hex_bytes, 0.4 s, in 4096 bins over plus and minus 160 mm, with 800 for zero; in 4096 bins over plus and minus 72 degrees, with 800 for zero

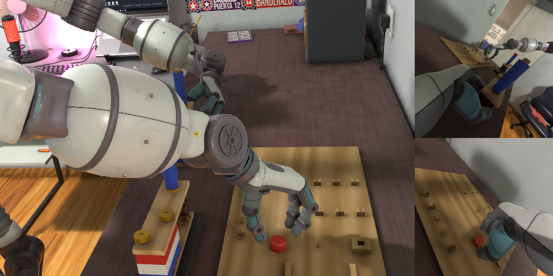R 72 579 736, 0 100 0, 93 1 36, 45, tips 21 25 153, 33 90 155, 9 90 155. L -114 591 1266, -68 38 -63, -68 -1 73, 37, tips 23 -28 153, 30 -85 154, 6 -87 154. Base. Camera 634, -4 46 89, 100 10 0

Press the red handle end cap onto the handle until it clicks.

8007FC83B8008008009FD800800800800800800800800800800800800800800800CF4800800800800800800800800800800800800
